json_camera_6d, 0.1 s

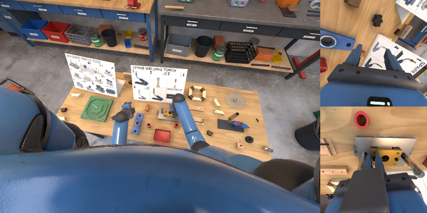R 114 54 929, 0 44 90, -100 3 -2, 13. L -213 9 869, -2 -24 97, -19 -95 -24, 65. Base. Camera 923, 0 -44 -90
{"right": {"position": [0.114, 0.054, 0.929], "rotation": [0.040, 0.899, -0.436, -0.999, 0.034, -0.020], "gripper": 0.013}, "left": {"position": [-0.213, 0.009, 0.869], "rotation": [-0.981, 0.191, 0.029, -0.193, -0.951, -0.241], "gripper": 0.065}, "base": [0.000, 0.000, 0.000]}

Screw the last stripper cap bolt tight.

{"right": {"position": [0.114, 0.054, 0.929], "rotation": [0.034, 0.899, -0.437, -0.999, 0.030, -0.018], "gripper": 0.002}, "left": {"position": [-0.213, 0.009, 0.869], "rotation": [-0.981, 0.190, 0.031, -0.192, -0.951, -0.242], "gripper": 0.065}, "base": [0.000, 0.000, 0.000]}
